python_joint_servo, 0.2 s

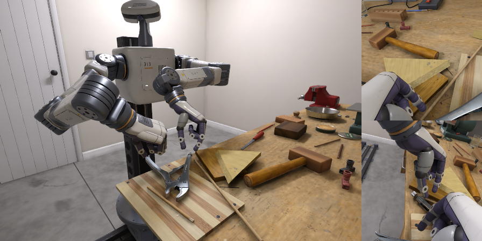R joints 54 46 -32 74 100 -97 -41, 551 -291 64, -30 17 -94, 38 92 5, 13, tips 15 27 124, 15 67 125, 7 43 73, -10 41 64, -22 40 58. L joints 84 -9 -90 75 44 -91 133, 585 -181 61, 22 -37 -90, -77 -64 7, 11, tips 15 -29 124, 15 -65 126, 7 -44 72, -10 -41 65, -22 -40 57. Torso joints 596. Base. Camera 995 -544 308, -74 60 -29, 63 78 -2
right.servo_j([0.938, 0.799, -0.566, 1.288, 1.749, -1.701, -0.718])
right.gripper.move(0.013)
right.move_thumb(0.015, 0.027, 0.124)
right.move_index(0.015, 0.067, 0.125)
right.move_middle(0.007, 0.043, 0.073)
right.move_ring(-0.010, 0.041, 0.064)
right.move_little(-0.022, 0.040, 0.058)
left.servo_j([1.473, -0.162, -1.569, 1.305, 0.777, -1.589, 2.321])
left.gripper.move(0.011)
left.move_thumb(0.015, -0.029, 0.124)
left.move_index(0.015, -0.065, 0.126)
left.move_middle(0.007, -0.044, 0.072)
left.move_ring(-0.010, -0.041, 0.065)
left.move_little(-0.022, -0.040, 0.057)
torso.move(0.596)
base.move(0.000, 0.000, 0.000)

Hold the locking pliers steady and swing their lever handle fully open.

right.servo_j([1.032, 0.775, -0.575, 1.203, 1.744, -1.763, -0.724])
right.move_thumb(0.014, 0.027, 0.124)
right.move_index(0.016, 0.067, 0.125)
right.move_middle(0.007, 0.043, 0.074)
right.move_ring(-0.010, 0.041, 0.066)
right.move_little(-0.021, 0.039, 0.059)
left.servo_j([1.515, -0.101, -1.536, 1.418, 0.813, -1.653, 2.333])
left.move_middle(0.007, -0.044, 0.074)
left.move_ring(-0.010, -0.040, 0.066)
left.move_little(-0.021, -0.040, 0.059)
torso.move(0.602)
